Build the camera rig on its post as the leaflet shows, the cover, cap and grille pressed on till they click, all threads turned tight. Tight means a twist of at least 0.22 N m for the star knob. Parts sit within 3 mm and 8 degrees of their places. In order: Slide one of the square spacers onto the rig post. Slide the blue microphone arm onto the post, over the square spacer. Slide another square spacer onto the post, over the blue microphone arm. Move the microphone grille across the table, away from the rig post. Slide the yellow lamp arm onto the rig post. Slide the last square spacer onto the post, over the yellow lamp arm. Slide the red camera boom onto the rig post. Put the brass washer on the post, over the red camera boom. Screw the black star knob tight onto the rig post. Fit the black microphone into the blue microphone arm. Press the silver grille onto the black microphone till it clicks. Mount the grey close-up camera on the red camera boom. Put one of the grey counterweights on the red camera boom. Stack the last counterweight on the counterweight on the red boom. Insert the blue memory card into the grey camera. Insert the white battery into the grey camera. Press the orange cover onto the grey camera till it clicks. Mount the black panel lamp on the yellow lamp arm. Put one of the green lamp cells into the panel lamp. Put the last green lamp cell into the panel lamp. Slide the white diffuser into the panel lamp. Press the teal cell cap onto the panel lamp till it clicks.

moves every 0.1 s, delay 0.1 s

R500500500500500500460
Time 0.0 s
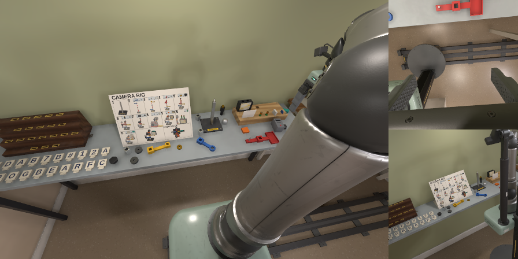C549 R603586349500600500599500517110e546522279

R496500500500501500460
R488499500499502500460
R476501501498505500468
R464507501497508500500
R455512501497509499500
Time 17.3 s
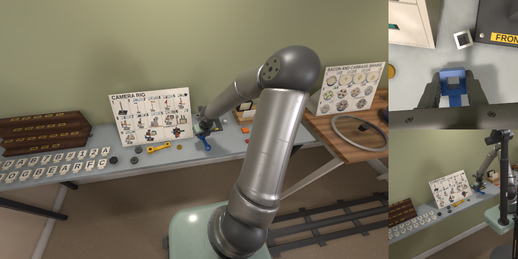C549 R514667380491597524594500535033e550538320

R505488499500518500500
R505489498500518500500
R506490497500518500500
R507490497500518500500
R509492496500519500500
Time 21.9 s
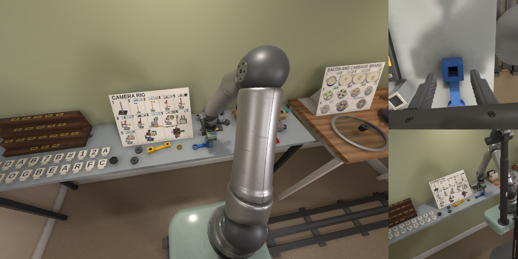C550 R525672373501600500517500402050e542540324

R498492500496500520500
R500492501497500520500
R501495500497500520500
R502500500497500519500
R502503501497501519500
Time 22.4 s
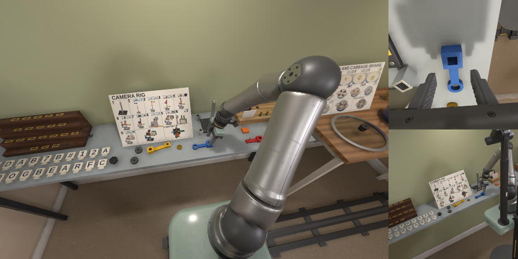C549 R525668373466594493518500402050e568545322

R501503501497501520500
R500504500497500520500e547537500
R500505500497500518500e540537500
R499503500498500511500e523524500
R499501500
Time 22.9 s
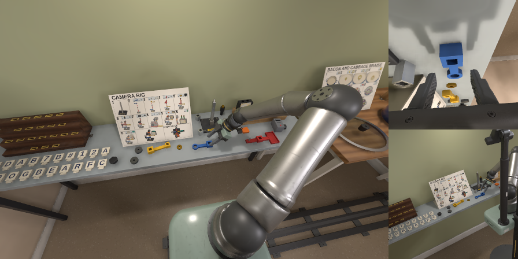C549 R525670373435575489517500401050e592562322

hold
hold
R501507500
R501513499
R501516500
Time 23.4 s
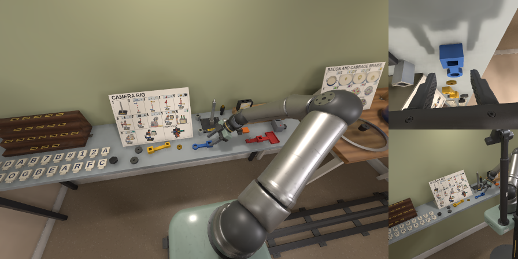C549 R525671373433573488517500401050e594565323

R500516500
R500514500
R500510500
hold
R500501500
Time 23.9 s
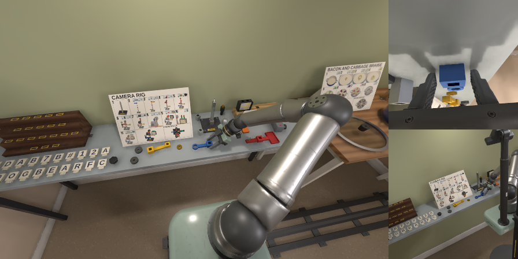C549 R525679373432573488517500401050e595570326

R500500500500500500460
R500500500500500500460
R500500500500500500467
hold
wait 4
R500490500
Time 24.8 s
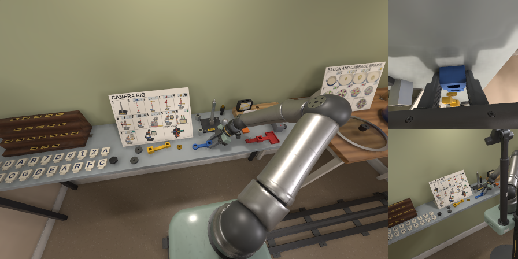C549 R525679373432573488517500401033e595570326

R500479500
R502467499e496477485
R504457500e495473480
R505451504e492471479
R506450508e490474481
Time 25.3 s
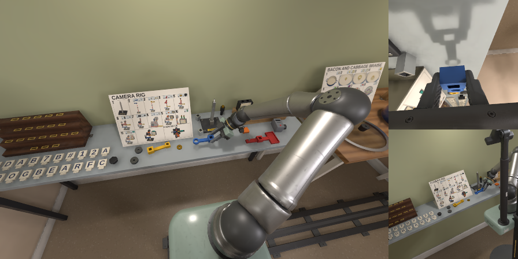C549 R526663374433573489517500401033e593561320

R506451515e489479486
R506453520e489485493
R505456527e490491500
R504459531e490497506
R503463536e490503513
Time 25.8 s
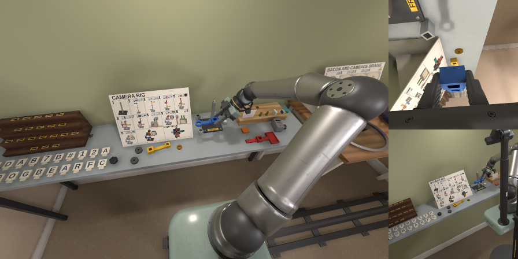C549 R530637384433573488517500401033e587550314

R502467540e491508519
R502472543500500500500e491514525
R501476543e490518528
R500484539e490519527
R499493531e491519524
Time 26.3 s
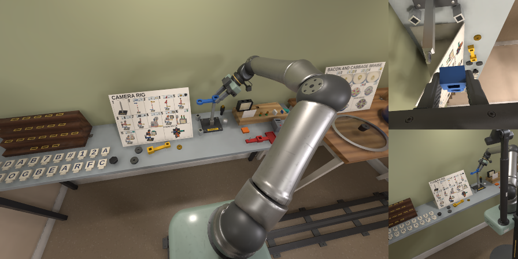C550 R531620407433573488517499402033e581555325

R499503519
R500510508
R500507502
hold
hold
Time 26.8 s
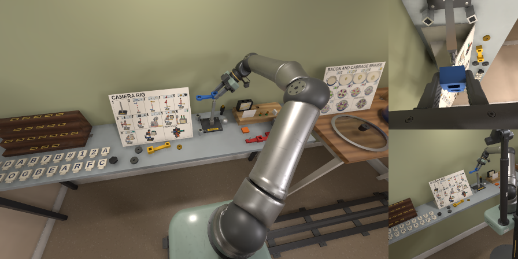C550 R531622414433573488517500401033e579562332

hold
R501510500
R501518500
R500519500
R500518500
R500523500
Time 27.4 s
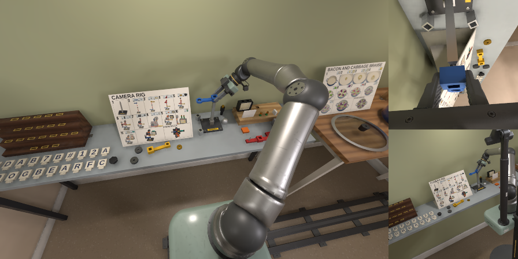C550 R531628414433573488517500401033e580564333

R500530500
R500534500
R500536501e507517508
R500537501e507519508
R500537501
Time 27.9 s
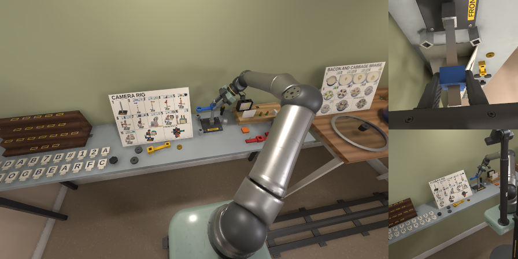C549 R531644414433573488517500402033e582571337

R500536500
R500535500
R500530501
R500522501
R500512500
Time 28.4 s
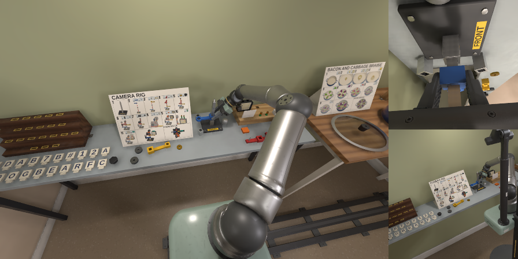C550 R531664414433573488517500402033e584580341

hold
hold
R500500500
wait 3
R500500500500500500510
R500500500500500500508
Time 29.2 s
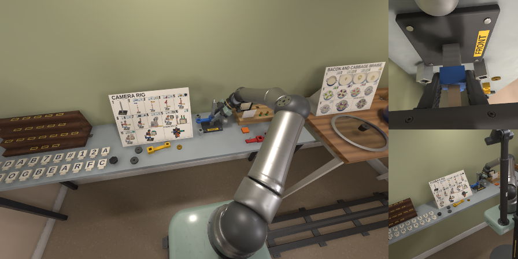C549 R531666414433573488517500401033e584582342

hold
hold
R502497501
R509491502
R517483503
R525473504500501499500
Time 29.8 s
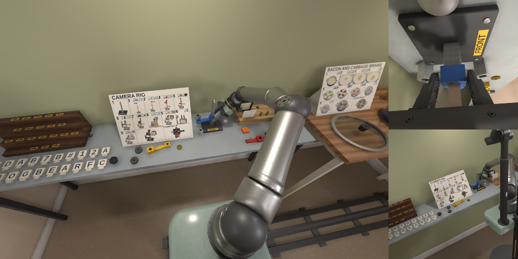C550 R532665414433573488517500401041e584581341

R528467501500503498512
R526466493500505498500
R518469484500506498500
R506474476500506498500e508467470
R493482470500505498500e504466469
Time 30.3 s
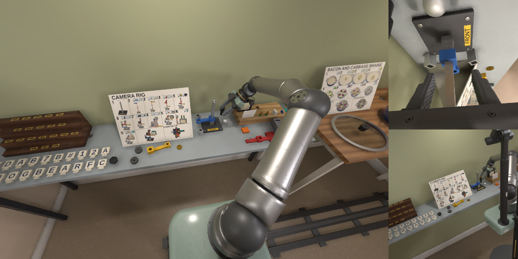C550 R545648412434575493510500401053e587569332

R480491467500506498500
R468499469500506498500
R461508475500507498500
R457516483500507497500
R455523492500507497500
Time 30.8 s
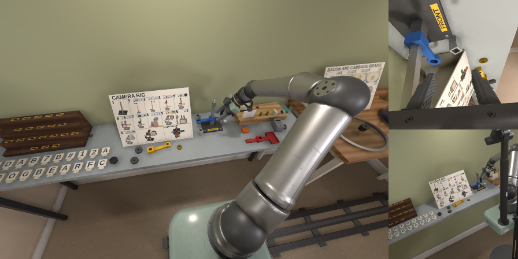C549 R533645396437578501498500400053e584552319

R459529499499507498500e487505516
R469535503499507498500e490513521
R480535505500506498500e492515521
R490529503e497514516
R498521501e501512511
